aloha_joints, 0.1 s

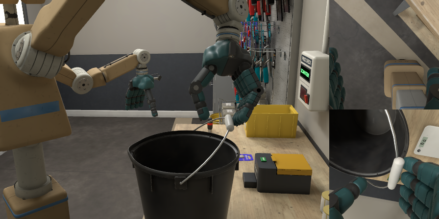R joints -25 136 94 -61 84 -142, 325 -614 1265, -36 -27 -89, 77 -62 -13, 62, tips 0 -45 180, 43 42 183, 14 42 183, -14 42 183, -43 42 183. L joints 51 14 60 16 -109 98, 653 242 1024, 0 0 -100, 0 -100 0, 156, tips 0 97 180, 43 -93 183, 14 -93 183, -14 -93 183, -43 -93 183. Torso joints 659. Camera -260 -1159 1514, 57 77 -29, 79 -61 -3
[0.886, 0.245, 1.050, 0.281, -1.906, 1.712, 1.00, 0.000, 0.097, 0.180, 0.043, -0.093, 0.183, 0.014, -0.093, 0.183, -0.014, -0.093, 0.183, -0.043, -0.093, 0.183, -0.429, 2.381, 1.646, -1.061, 1.467, -2.483, 0.40, 0.000, -0.045, 0.180, 0.043, 0.042, 0.183, 0.014, 0.042, 0.183, -0.014, 0.042, 0.183, -0.043, 0.042, 0.183, 0.659]

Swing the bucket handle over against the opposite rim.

[0.886, 0.244, 1.050, 0.281, -1.905, 1.712, 1.00, 0.000, 0.097, 0.180, 0.043, -0.093, 0.183, 0.014, -0.093, 0.183, -0.014, -0.093, 0.183, -0.043, -0.093, 0.183, -0.335, 2.414, 1.759, -1.105, 1.563, -2.290, 0.40, 0.000, -0.046, 0.180, 0.043, 0.042, 0.183, 0.014, 0.042, 0.183, -0.014, 0.042, 0.183, -0.043, 0.042, 0.183, 0.659]
